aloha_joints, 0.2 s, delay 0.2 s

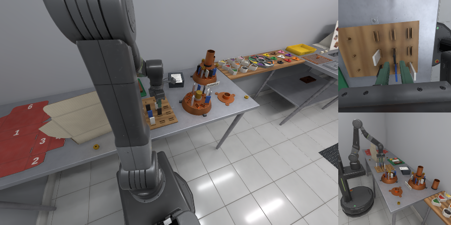R joints 22 22 104 0 54 74, 386 -201 119, 0 0 -100, -99 10 0, 22. Torso joints 418. Base. Head -26 49. Camera -99 -34 636, 58 -28 -76, -43 -90 0
[0.378, 0.384, 1.818, -0.007, 0.937, 1.300, 0.20, 0.418, 0.000, 0.000, 0.000, -0.450, 0.863]

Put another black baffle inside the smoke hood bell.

[0.381, 0.389, 1.822, -0.003, 0.928, 1.296, 0.20, 0.418, 0.000, 0.000, 0.000, -0.450, 0.863]
